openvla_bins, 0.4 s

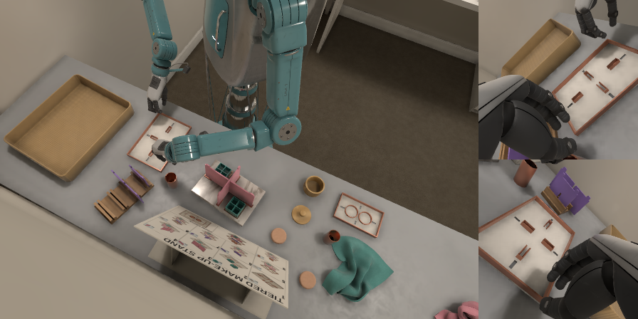R -306 -208 1144, -6 43 90, -47 78 -41, 21, tips 15 29 124, 24 65 125, 7 65 125. L -236 0 984, -4 44 90, 88 44 -18, 21, tips 15 -29 124, 24 -65 126, 6 -65 125. Base. Camera 1009, 6 -44 -90

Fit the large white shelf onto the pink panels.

130 136 137 128 127 125 57 128 128 128 128 128 128 128 128 128 100 136 174 129 125 125 57 128 128 128 128 128 128 128 128 128 128 128 128
